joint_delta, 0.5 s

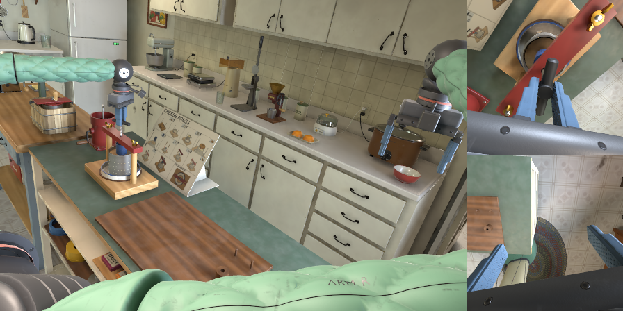R joints 140 63 -123 88 110 -103 21, 740 -572 515, 0 0 -100, 0 -100 0, 110. L joints 102 55 -99 85 97 -91 -48, 868 448 275, 0 0 -100, -98 -21 0, 19. Torso joints 710. Base. Camera -30 -499 749, 83 39 -41, 48 -87 15

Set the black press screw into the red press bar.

L495500501501496504499481 B500500500
